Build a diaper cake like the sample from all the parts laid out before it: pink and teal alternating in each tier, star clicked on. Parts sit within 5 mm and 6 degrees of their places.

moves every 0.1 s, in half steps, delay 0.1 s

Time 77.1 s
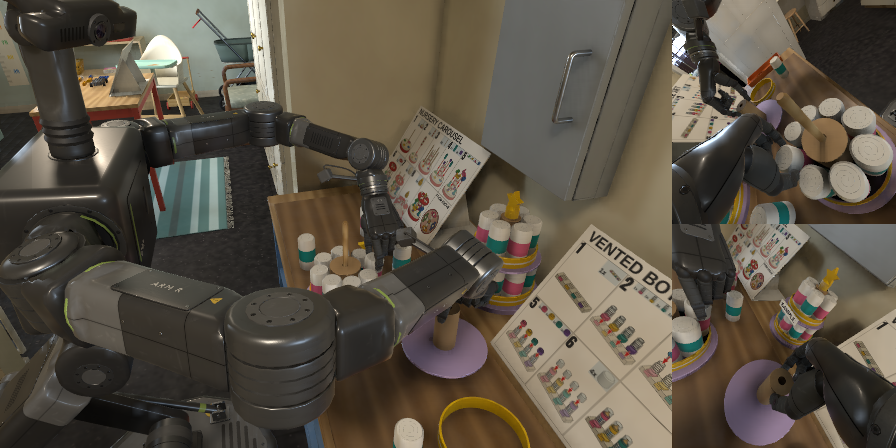C532 R546631394486598511564500577022t515520624i515571625m507543570r490540562l479539556e483568314 L517638437498600500475500597029t516484624i514425625m507455562r489458556l478458551e452585507

R435398533500524500500m500500497r500500497l500500498 L498462580497474499500t499504500m500500506r501502506l501504505e463474550
R435398533500526500500 L501480601499466498500t499498500m500500506r500500502l501502505e448482561
R437402533498526501500m500500497r500501497l500501498 L502498613500460500500m500500505r500500502l500500503e447494559
R439400534500526500500 L504498616500458500500t500497500m500501504r500500502l500500503e446494555
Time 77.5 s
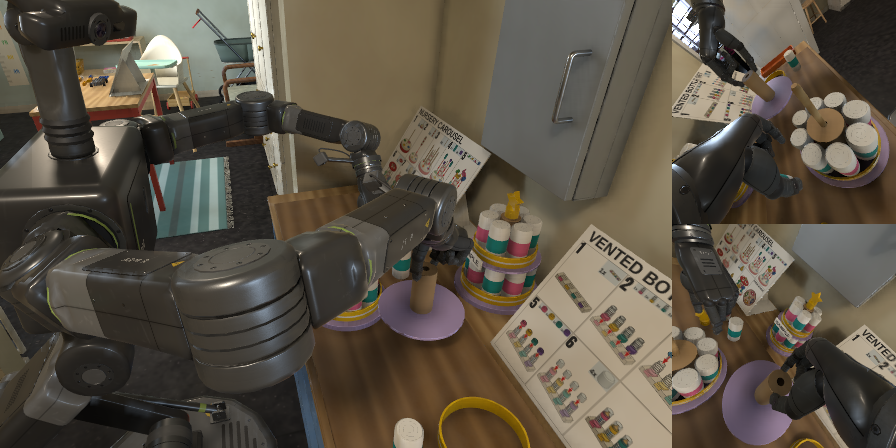C532 R535614399489598513574500567022t515520624i515571625m507543567r490540559l479539554e478556312 L517632449499600499461501592039t515491625i515419625m507456570r490460562l478461556e445581515

R439400534500524500500 L503496615502460499500r500501503e446492549
R437404533501524502500m500501498r499501499l500501499 L503496615502460499500m500500501r500500502e449492544
R436410535501524502500 L502496613502460499500r500500502e450494539
R436424542500526500500 L502498613502460499500e454496534
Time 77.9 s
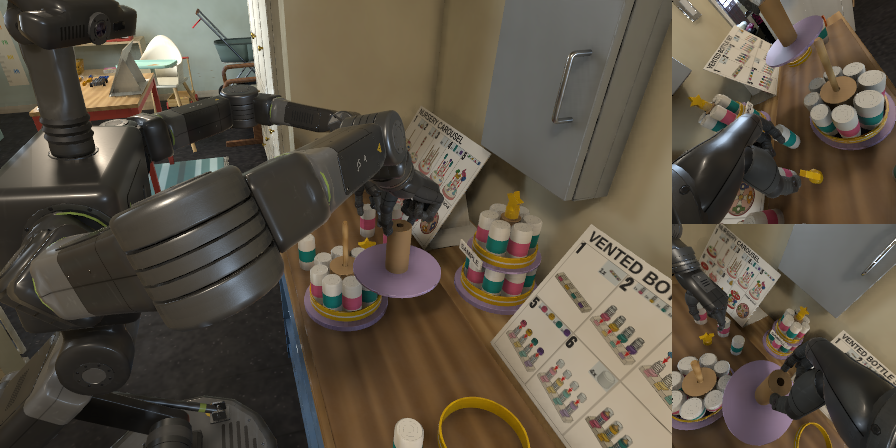C532 R524594405491599515584499554022t515520624i515571625m507544564r490541557l479540552e472542314 L517632472500600499437500578036t515488625i515419625m507456573r490460565l478461559e434579525

R432448557500526500500 L503496608502462499500m500500501e459496528
R428476571498526501500t502518497m500501499r500501499l500501499 L503496602502466499500e465496522
R434502582499524503500 L502498579500472500500e475494514
R445512585500522500500 L502498552500482500500e484498509
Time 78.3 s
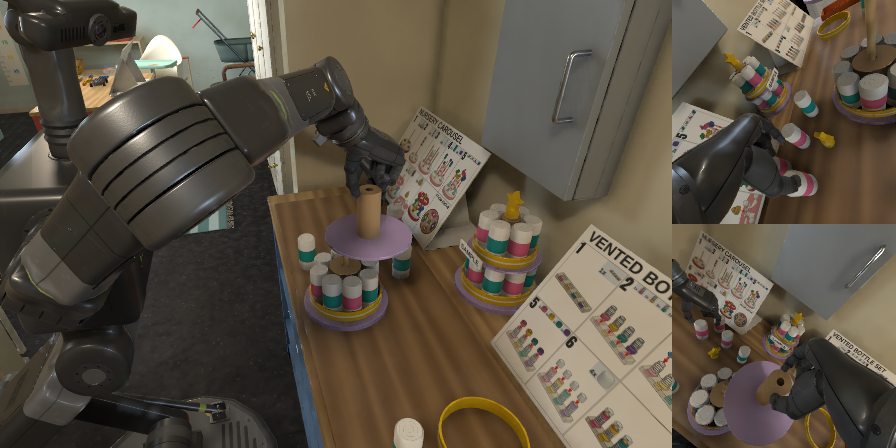C532 R510584416494599516592500538022t515520624i515571625m507545563r490542556l478541551e467529323 L518632494500600500419500559035t515488625i515419625m507456574r490460566l478461559e425579531

R462516571500518500500 L502498525502490499500
R477512552500512500500
R488502529503508501500
R492502515
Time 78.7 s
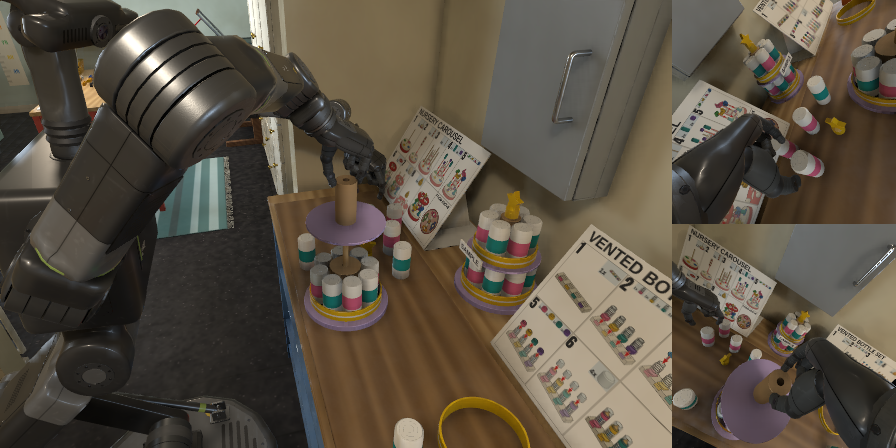C532 R502587430496599516597500526023t515520625i515571625m507545562r490543556l478542551e466522339 L518632501500600500414500551035t515488625i515419625m507456575r490460566l478461559e423578533

R496500506
hold
L497498499
hold
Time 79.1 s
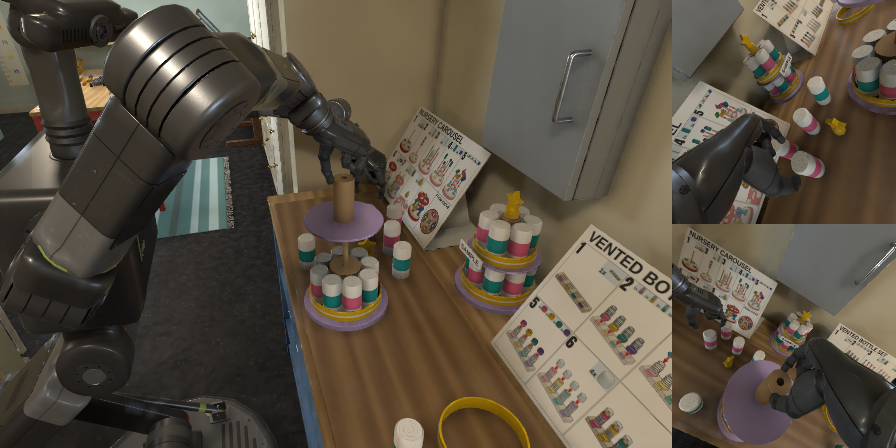C532 R501587433495598517597500524023t515520625i515571625m507545562r490543556l478542551e466522341 L518632501500600500414500551035t515488625i515419625m507456575r490460566l478461559e423578533

hold
hold
R499498496
R500498494 L498496494
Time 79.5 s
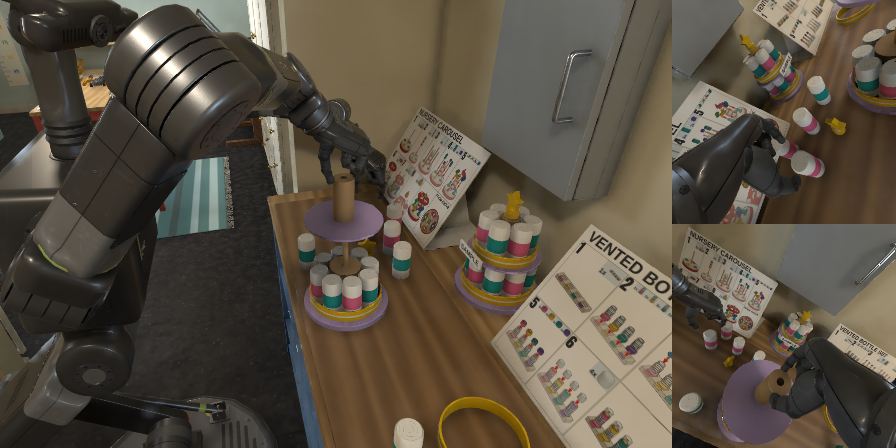C532 R501587433495598517597500525023t515520625i515571625m507545562r490543556l478542551e466522341 L518632501500600500414500551035t515488625i515419625m507456575r490460566l478461559e423578533

L500496494
R500498494
R499498496499502498500
hold
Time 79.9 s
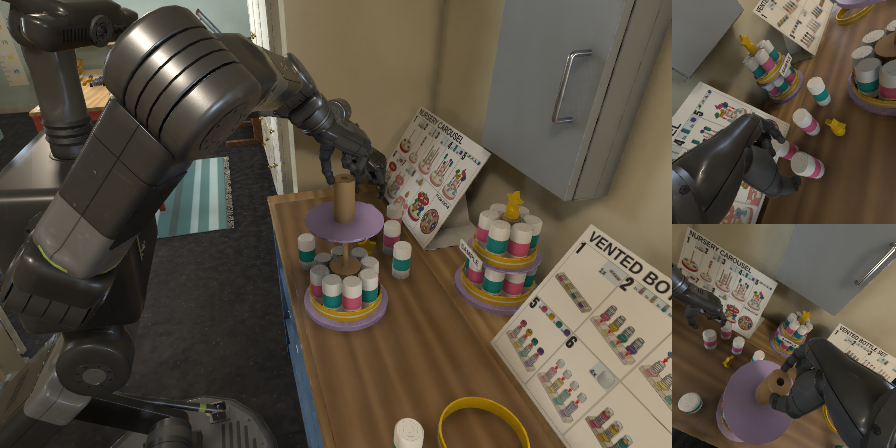C532 R502587432495598517597500525023t515520625i515571625m507545562r490543556l478542551e466522341 L518632500500600500414500551035t515488625i515419625m507456575r490460566l478461559e423578532

hold
R501500496t502519495i502481495
R503502495t502520495i502480495
R503508495
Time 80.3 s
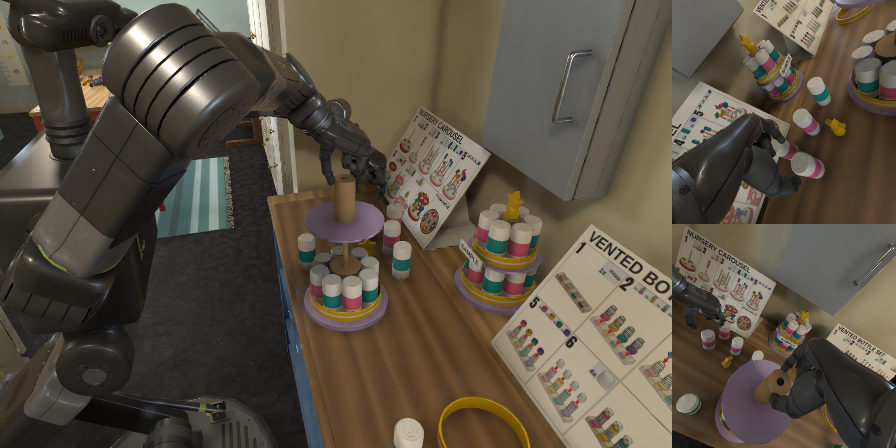C532 R502587432496599516597500524023t515521624i515571625m507545562r490543556l478542551e466522341 L518632500500600500414500551035t515488625i515419625m507456575r490460566l478461559e423578532

R499512498
R497516499
R497516499
R499516496
